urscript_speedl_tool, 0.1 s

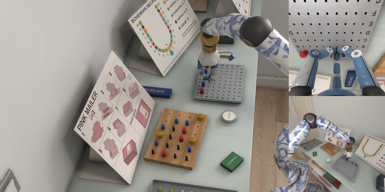R 161 1147 1345, 0 100 1, -69 1 -72, 4, tips 0 -11 146, 8 5 146, -8 4 146. Camera 2017, -7 67 74, 100 10 0

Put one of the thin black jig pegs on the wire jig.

speedl(in_tool([0.000, 0.000, 0.000, 0.00, 0.00, 0.00]), a=5)
rq_move(255)
set_thumb([0.000, 0.000, 0.000])
set_index([0.000, 0.000, 0.000])
set_middle([0.000, 0.000, 0.000])
